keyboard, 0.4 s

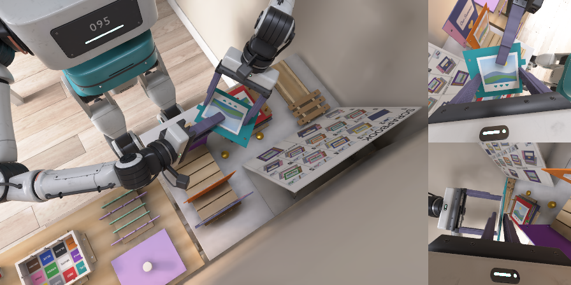R 35 643 285, 70 36 62, -27 93 -24, 20. L 62 650 321, -28 93 -24, -90 -16 41, 107. Base. Camera 859, 4 94 33, 100 -4 0

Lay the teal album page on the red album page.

R> a15 r7 s13 q1 L> d2 f1 w1 x13
